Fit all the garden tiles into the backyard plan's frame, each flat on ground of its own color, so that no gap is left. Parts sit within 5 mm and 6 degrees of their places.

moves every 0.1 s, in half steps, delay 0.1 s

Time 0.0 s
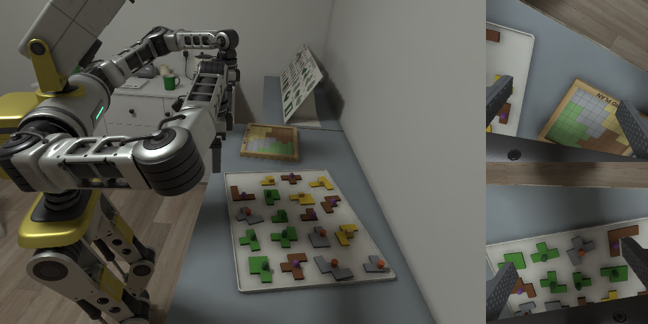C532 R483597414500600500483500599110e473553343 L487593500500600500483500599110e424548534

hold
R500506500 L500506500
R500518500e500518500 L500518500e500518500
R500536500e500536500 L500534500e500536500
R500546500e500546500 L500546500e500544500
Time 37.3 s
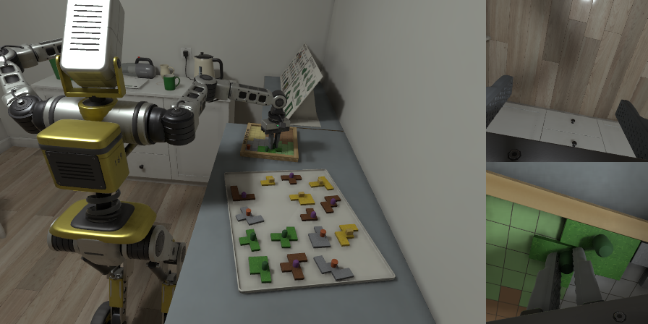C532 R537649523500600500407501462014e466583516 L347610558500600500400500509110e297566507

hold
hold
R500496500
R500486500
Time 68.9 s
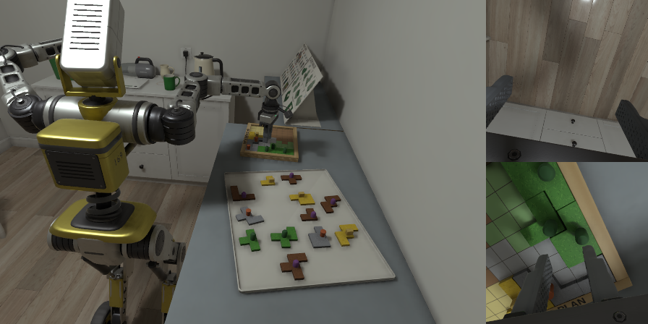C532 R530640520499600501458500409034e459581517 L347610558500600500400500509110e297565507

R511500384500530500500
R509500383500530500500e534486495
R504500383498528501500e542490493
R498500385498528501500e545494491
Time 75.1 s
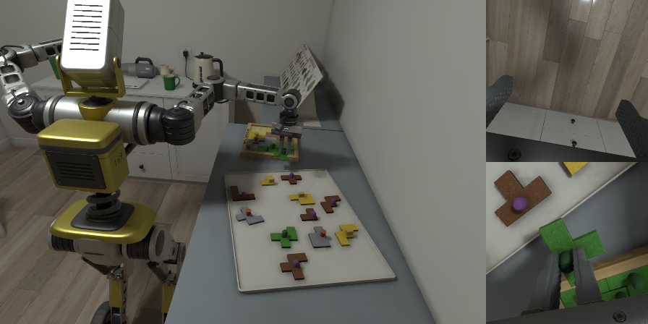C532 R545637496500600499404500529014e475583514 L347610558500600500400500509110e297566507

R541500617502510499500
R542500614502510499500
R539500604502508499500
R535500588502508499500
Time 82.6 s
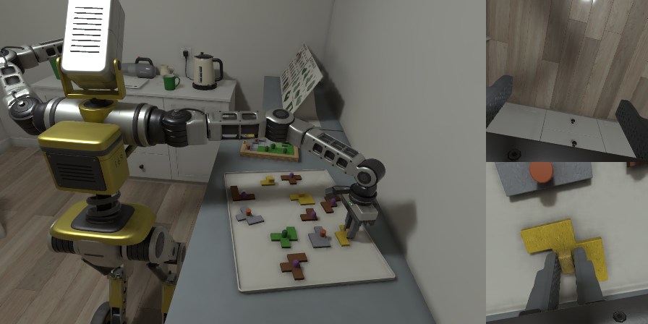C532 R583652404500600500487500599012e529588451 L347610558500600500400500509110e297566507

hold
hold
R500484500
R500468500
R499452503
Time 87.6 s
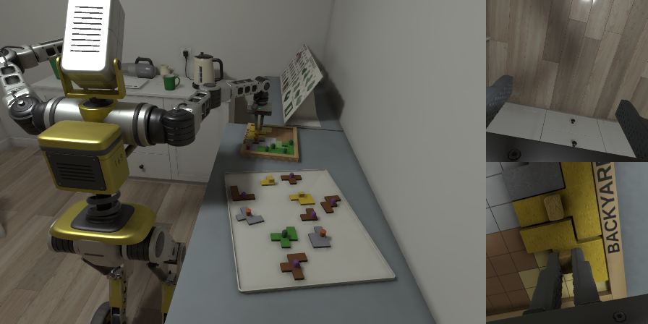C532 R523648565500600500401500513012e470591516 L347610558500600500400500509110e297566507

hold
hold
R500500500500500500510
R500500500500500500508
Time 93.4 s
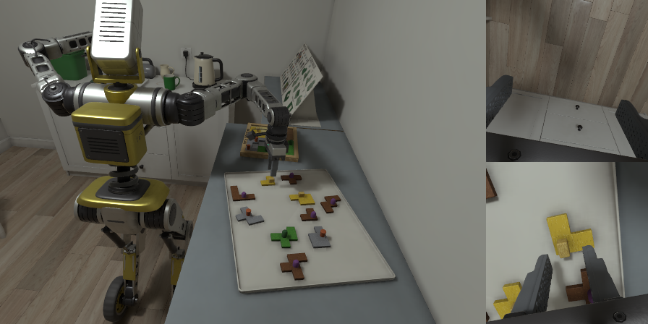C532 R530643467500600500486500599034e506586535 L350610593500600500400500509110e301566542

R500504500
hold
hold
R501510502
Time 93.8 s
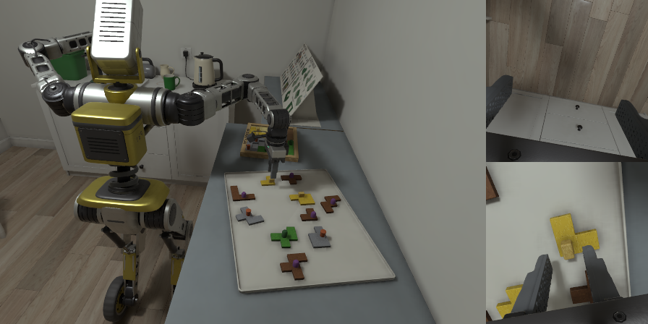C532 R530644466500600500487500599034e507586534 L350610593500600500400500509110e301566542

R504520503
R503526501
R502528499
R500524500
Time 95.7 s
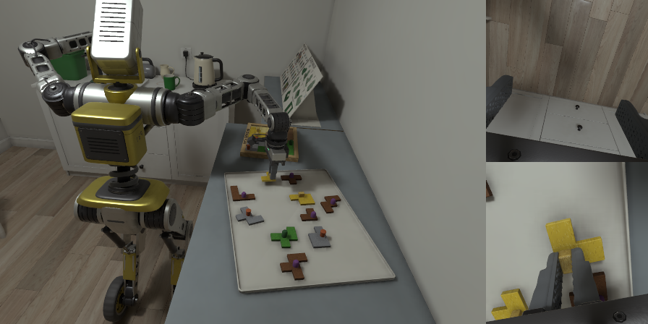C532 R531647467500600500487500599012e506586534 L350610593500600500400500509110e301566542

R497462552500482500500
R496480580500474500500
R494494601500466500500
R494500613500462500500
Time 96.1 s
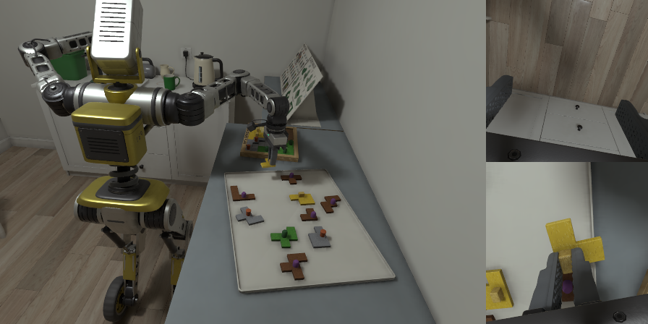C532 R530637475500600500477500597012e496583542 L350610593500600500400500509110e301566542

R494502618501460502500
R495502619501460502500
R494500618502460499500
R494500618502460499500
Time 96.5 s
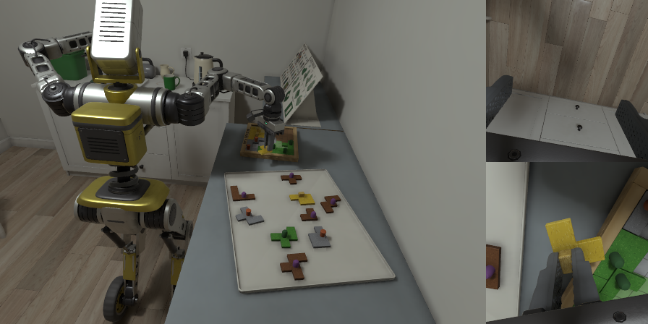C532 R529637503499600499446501584012e474585550 L350610593500600500400500509110e301566542

R494500618503460501500
R494500618501460502500
R494500618500460500500
R494500618502460499500
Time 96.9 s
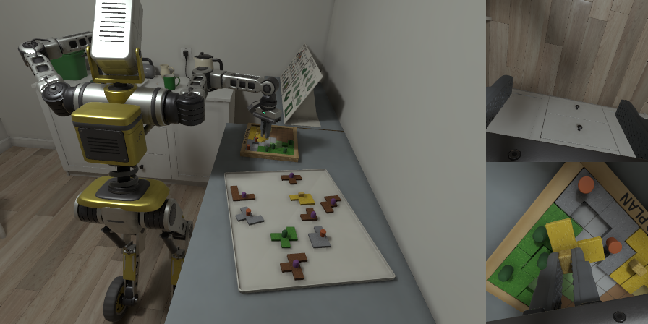C532 R528637526500600500426500567012e459585552 L350610593500600500400500509110e301566542

R495500619502460499500
R495500619500462500500
R495502615500462500500
R495502603503464501500
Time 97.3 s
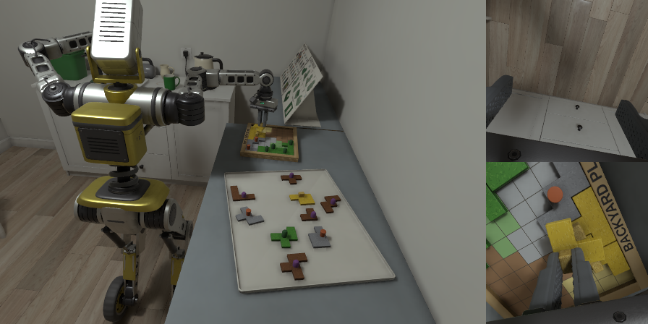C532 R526637556500600499408500538012e454586552 L350610593500600500400500509110e301566542

R496502589503470501500
R498506563502478499500
R501514538502486499500
R501520518
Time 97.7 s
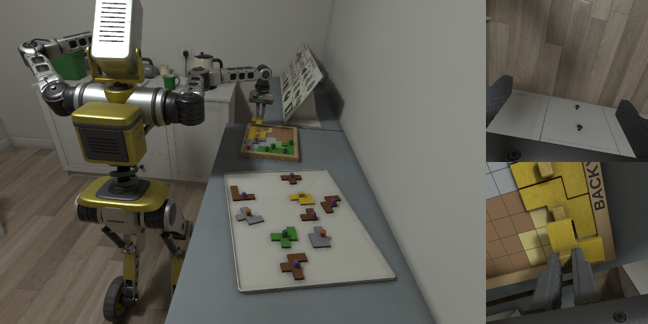C532 R525638574500600499402500517012e456586552 L350610593500600500400500509110e301566542

R502524504
R501526497
R501526497
R500520500
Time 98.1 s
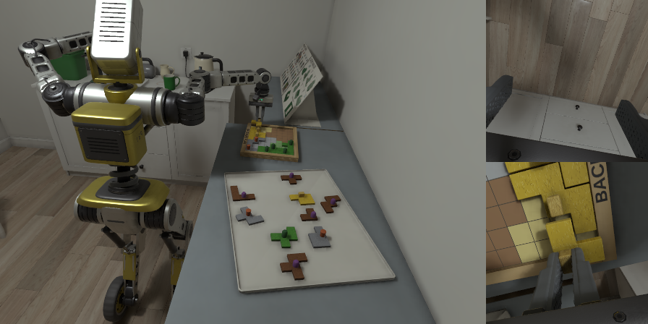C532 R525643577500600500401500513012e457589552 L350610593500600500400500509110e301566542

R500512500
R500506500
hold
hold
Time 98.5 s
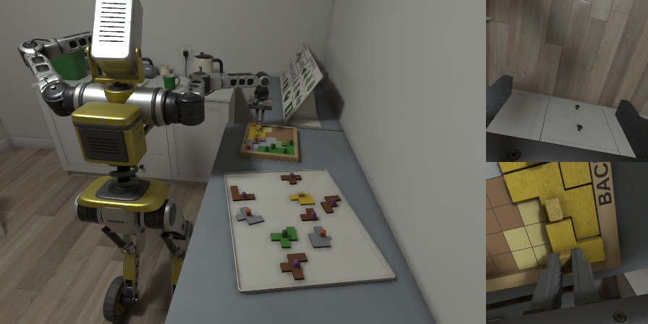C532 R525646577500600500401500513012e457590552 L350610593500600500400500509110e301566542

hold
R500500500
R500502500
R500506500
R500508500
R500510500
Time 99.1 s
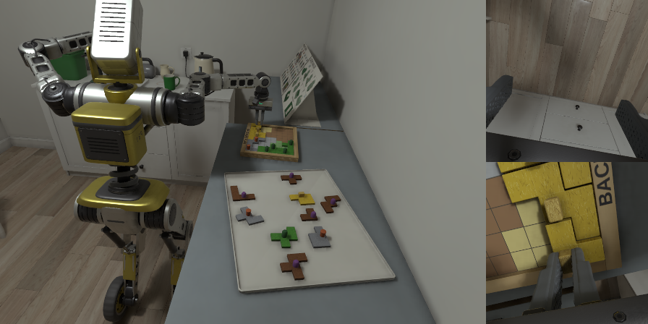C532 R525647577500600500401500513012e457591552 L350610593500600500400500509110e301566542

R498512501
R498508501
hold
R500502500
hold
R500502500500500500510
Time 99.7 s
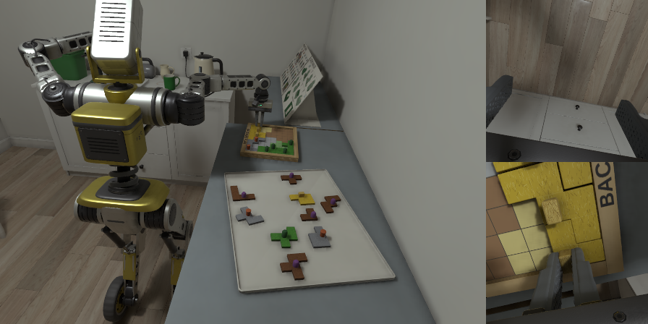C532 R525649577500600500401500513012e457592552 L350610593500600500400500509110e301566542

R500502500500500500508
R500498500
R500490500
R500480500
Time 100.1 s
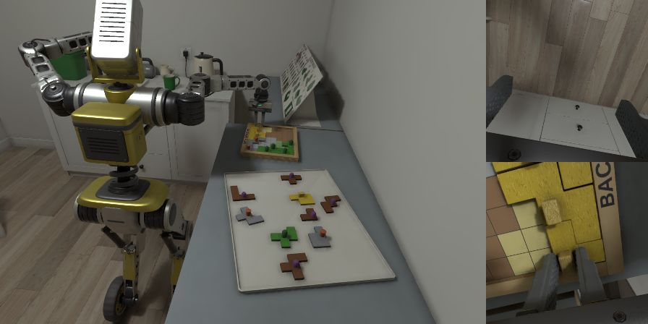C532 R524649577500600500401500513020e457592552 L350610593500600500400500509110e301566542

R501468497
R502462492
R507466471500498500500
R511476450500496500514
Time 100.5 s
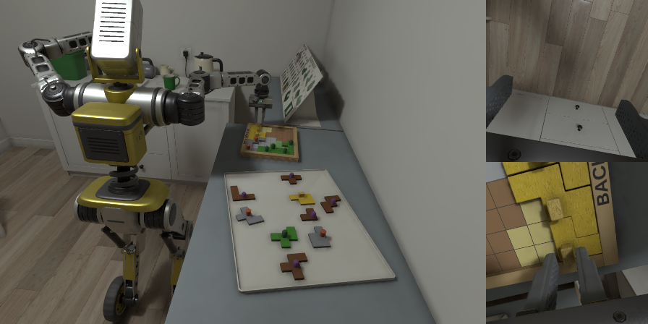C532 R525644577500600500401500513020e457589552 L350610593500600500400500509110e301566542

R518488424498496501500
R522496403498494501500
R524500391500494500500
R527500387500494500500
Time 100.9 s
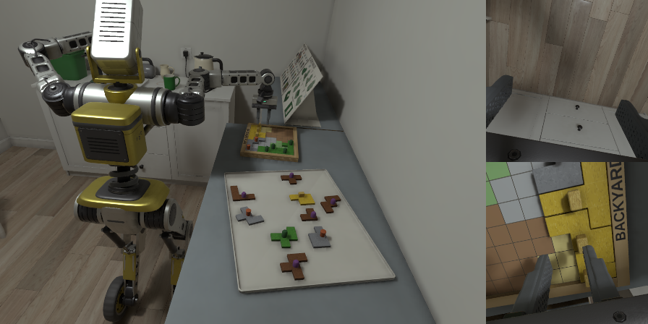C532 R528640561500600500400500510034e457587552 L350610593500600500400500509110e301566542

R527498387500492500500
R525500388500492500500
R524500386497494499500
R526500385497494499500
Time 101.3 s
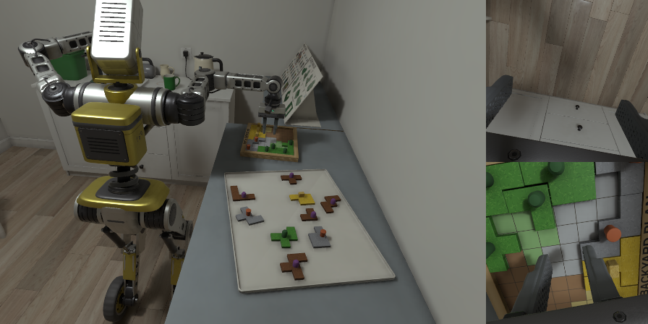C532 R534639536500600501400500505034e464587552 L350610593500600500400500509110e301566542

R527500387500492500500
R525500388500492500500
R525500388498494501500
R527500387497494499500
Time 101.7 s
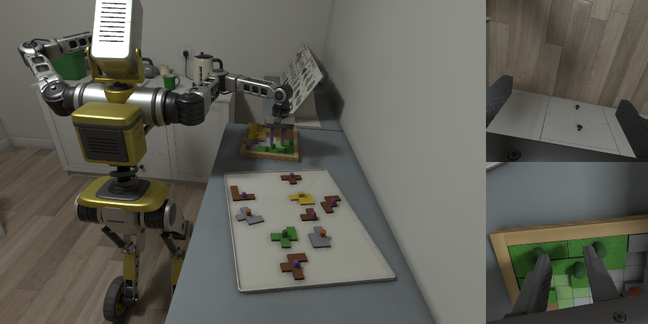C532 R540639511500600501400500500034e479586549 L350610593500600500400500509110e301566542

R527500387499492498500
R525500388500492500500
R525500388500492500500
R527500387500494500500
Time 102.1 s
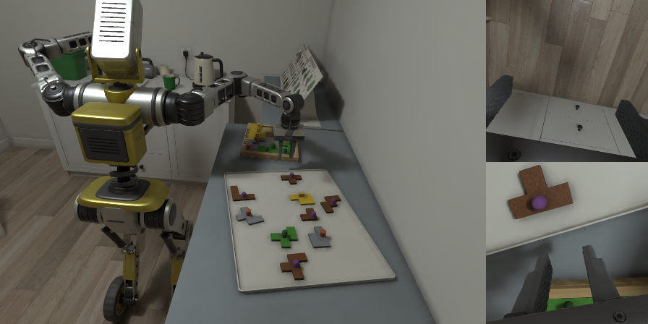C532 R546639486500600500400500494034e498585540 L350610593500600500400500509110e301566542

R527502387497494499500
R523506389497494499500
R522510399500494500500
R519514414500494500500
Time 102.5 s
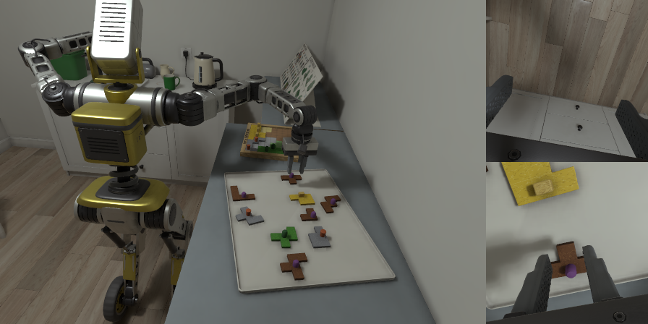C532 R551640461500600500401500489034e516584524 L350610593500600500400500509110e301566542

R515516439499496498500
R508514466
R503510485
R502508495
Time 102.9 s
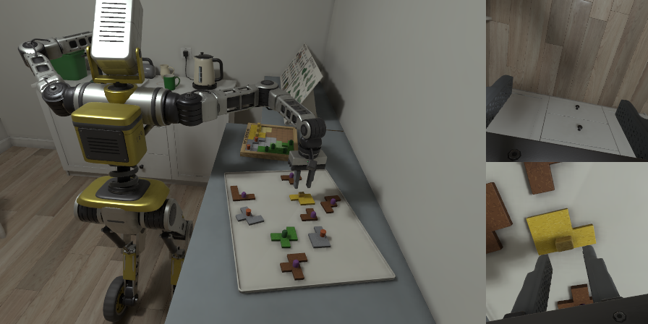C532 R554643448500600500401500486034e524585512 L350610593500600500400500509110e301566542

hold
hold
hold
R501510502
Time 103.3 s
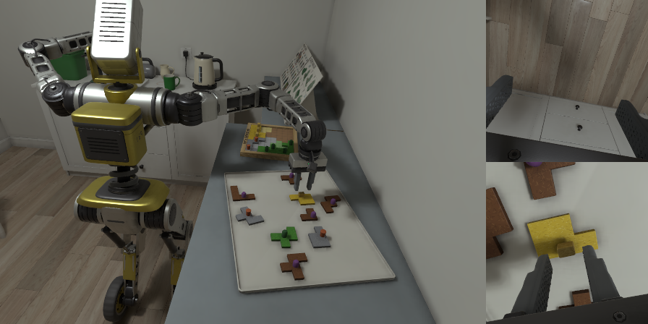C532 R555644446500600500401500486034e524585512 L350610593500600500400500509110e301566542

R503520501
R503526501
R500528500
R500524500
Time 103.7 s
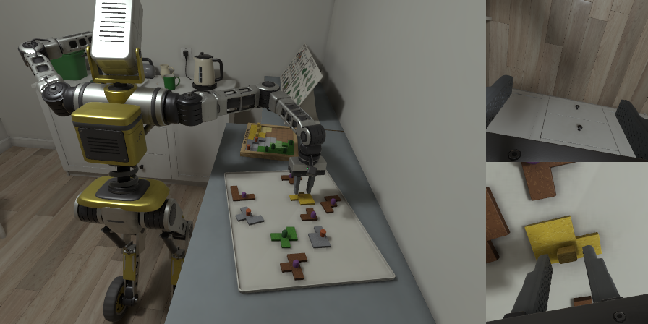C532 R555649447500600500401500486034e525586512 L350610593500600500400500509110e301566542

R500518500
hold
hold
hold
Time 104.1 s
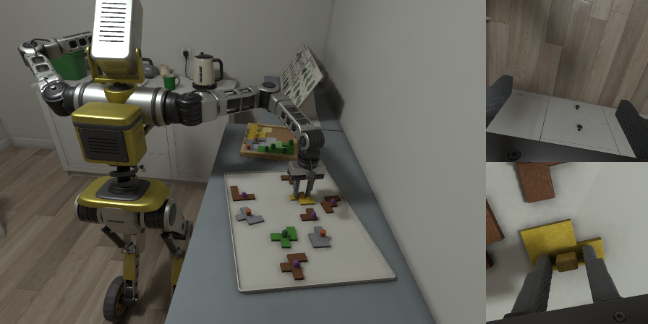C532 R555652446500600500401500486034e525586511 L350610593500600500400500509110e301566542

R501500502500500500466
hold
R500500500
hold
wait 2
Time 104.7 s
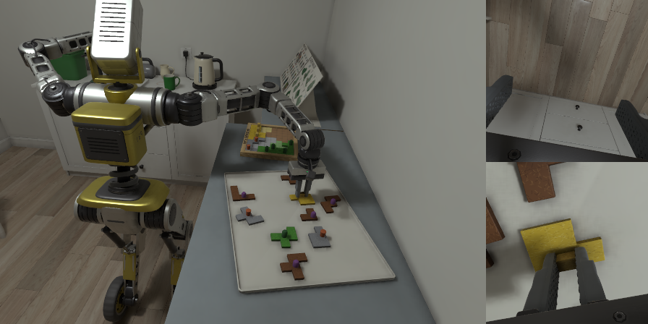C532 R555652447500600500401500486019e525586511 L350610593500600500400500509110e301566542

R500486500
R500468500
R499452503
R499442510500498500500
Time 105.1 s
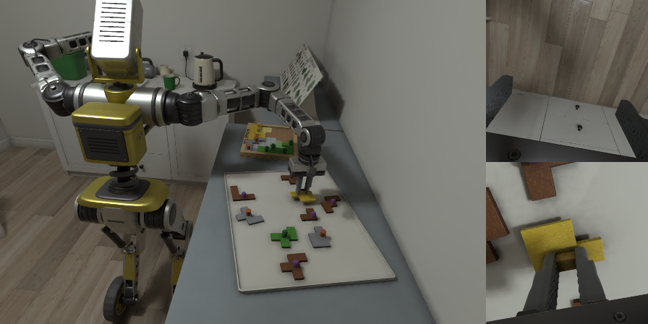C532 R555647447500600500401500486019e524586512 L350610593500600500400500509110e301566542

R494448531501490502500
R489462554501484502500
R484480579500476500500
R481494602500470500500e442506577
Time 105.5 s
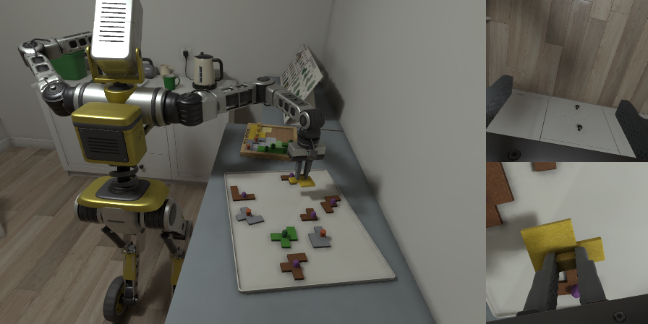C532 R553637455500600500402500478019e521583517 L350610593500600500400500509110e301566542

R478500613500466500500e427504583
R477502615500464500500e422504575
R476500618501464502500e415500570
R476500618501464502500e415498558
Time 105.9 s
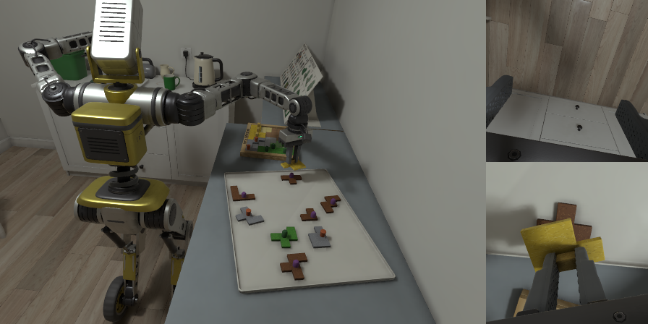C532 R548637480500600500412500453019e506584535 L350610593500600500400500509110e301566542

R478500617500464500500e413502550
R478500617500464500500
R478500617503466501500
R478500617503466501500
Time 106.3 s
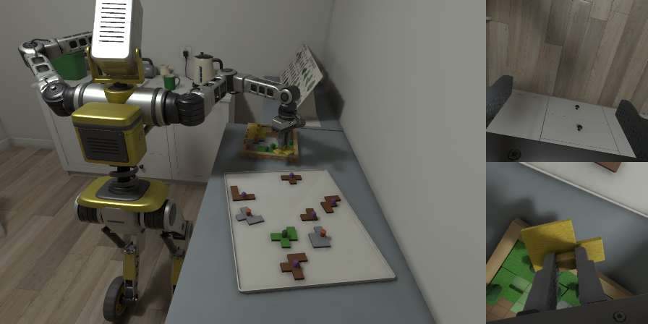C532 R543637506500600499428500431019e486584547 L350610593500600500400500509110e301566542

R478500617500464500500
R476500618500464500500
R476500618503464501500
R478500617503464501500
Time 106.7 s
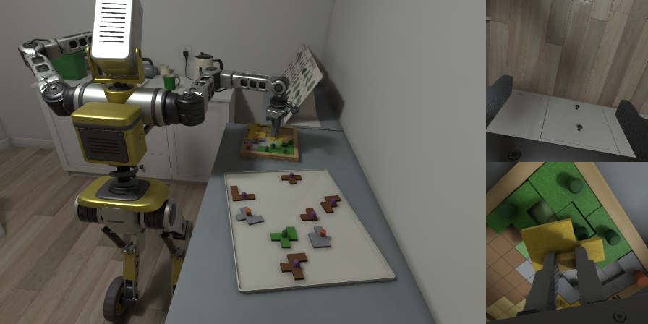C532 R538637532500600500449500414019e470585551 L350610593500600500400500509110e301566542

R478500617502464499500
R477500615500466500500
R480500605500468500500
R483502589502472499500
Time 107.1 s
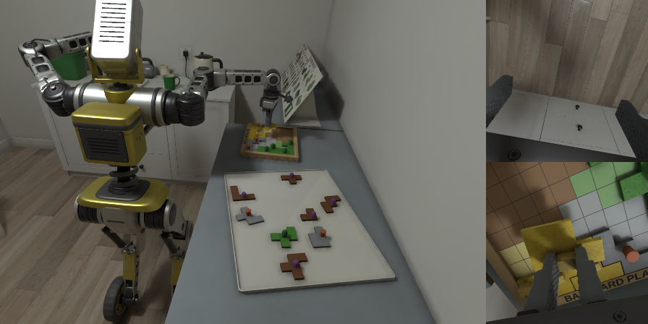C532 R533637558500600500474499403019e462585552 L350610593500600500400500510110e301566542

R489508563502482499500
R493514538500490500500
R498520517
R500526504503498501500
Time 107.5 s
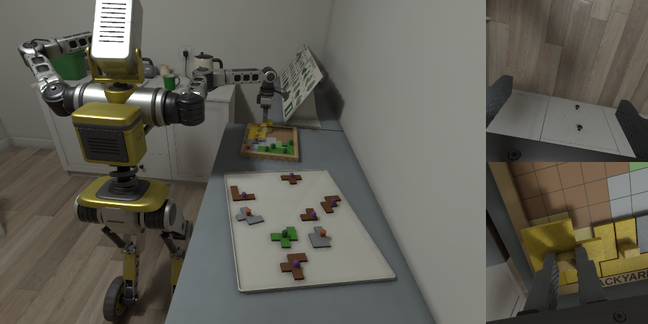C532 R530639570500600500486500401019e461586552 L350610593500600500400500509110e301566542

R500526500
R501524497
R500520500
R500514500
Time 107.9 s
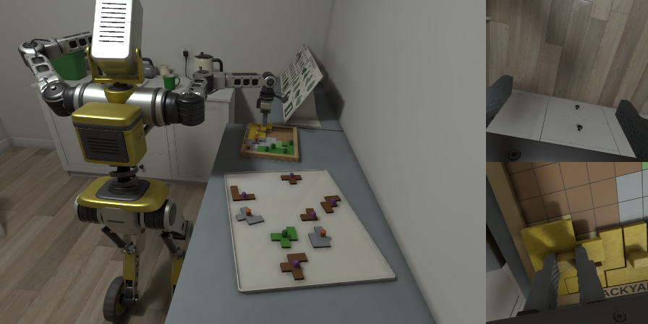C532 R530644570500600501487501401019e461589552 L350610593500600500400500509110e301566542

R500506500
hold
hold
R500502500
R500504500
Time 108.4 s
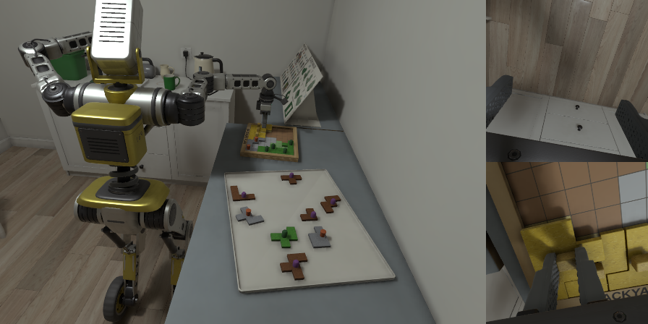C532 R530646570500600501487501401019e461590552 L350610593500600500400500509110e301566542

R500508500
R500508500
R500510500
R500512500
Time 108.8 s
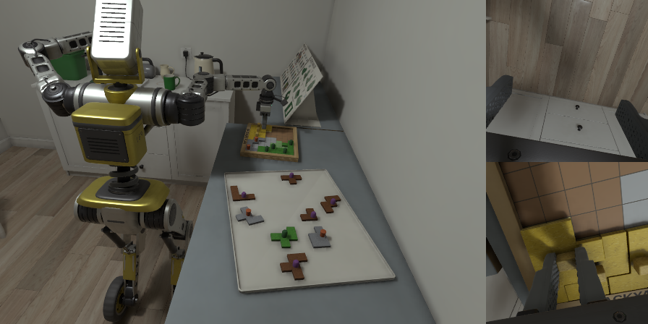C532 R530648570500600501487501401019e461590552 L350610593500600500400500509110e301566542

hold
R500504500
hold
R500504500500500500500
R500504500500500500510
R500504500500500500508
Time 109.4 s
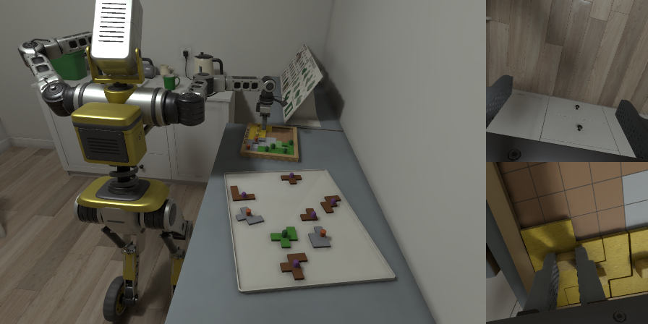C532 R530649570500600500487500401019e461591552 L350610593500600500400500509110e301566542

R500500500
R500488500
R500478500
R501468497
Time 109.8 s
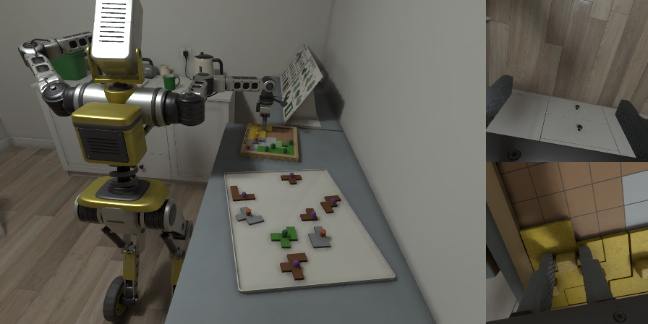C532 R530648570500600500487500401027e461591552 L350610593500600500400500509110e301566542

R501462490500498500500
R505466472500496500500
R510476449500492500507
R516486421500488500500
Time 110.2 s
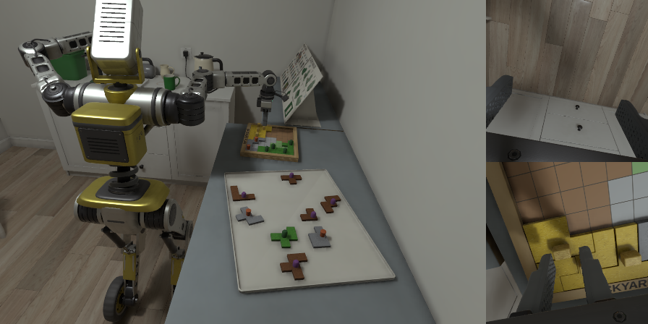C532 R531641567500600500488500401027e460587552 L350610593500600500400500509110e301566542

R519496398498486501500
R522500387498484501500
R523502385500482500500
R523500385500482500500
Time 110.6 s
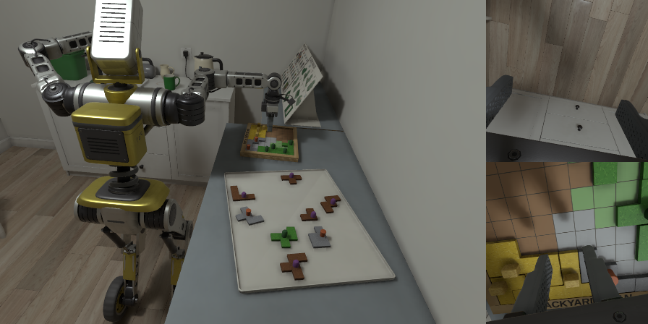C532 R535639547500600500499500400034e463586552 L350610593500600500400500509110e301566542

R522500383498484501500
R522500383498484501500
R523500385499482498500
R525500384499482498500
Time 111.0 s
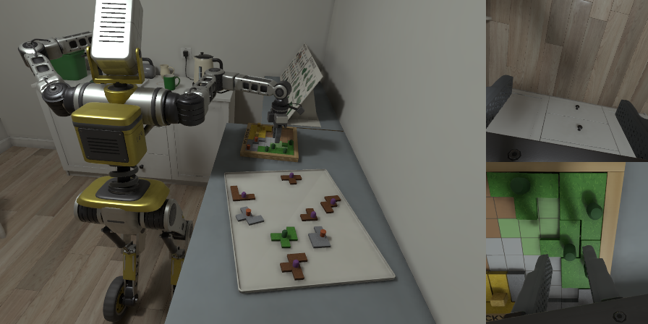C532 R540640521499600500511501401034e475586550 L350610593500600500400500509110e301566542

R524500382500482500500
R522500383498482501500
R523500385498482501500
R523500385499482498500
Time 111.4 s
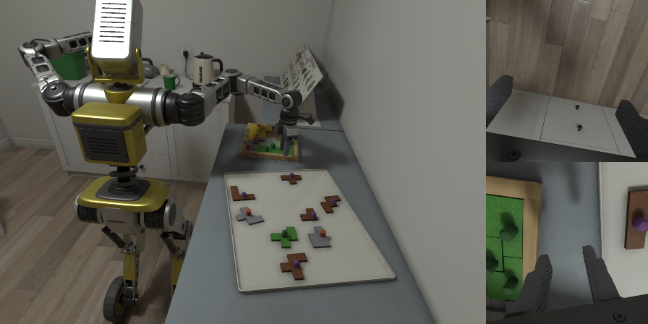C532 R545640495499600500524501403034e493584544 L350610593500600500400500509110e301566542

R523500385499482498500
R523500385500482500500
R523500385500484500500
R522500383497484499500
